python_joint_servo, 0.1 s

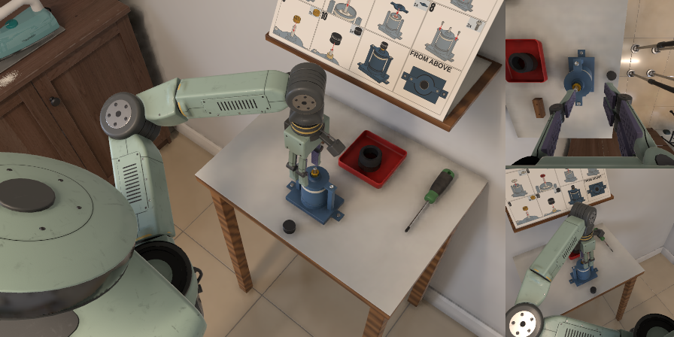R joints -61 107 69 113 66 101 32, 635 1 176, 1 0 -100, -100 0 -1, 48. Torso joints 597. Base. Camera 140 -396 1064, 38 45 -81, 66 -74 -10
arm.servo_j([-1.058, 1.876, 1.202, 1.972, 1.148, 1.771, 0.555])
arm.gripper.move(0.048)
torso.move(0.597)
base.move(0.000, 0.000, 0.000)

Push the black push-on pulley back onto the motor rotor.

arm.servo_j([-1.133, 1.831, 1.208, 2.143, 1.157, 1.722, 0.480])
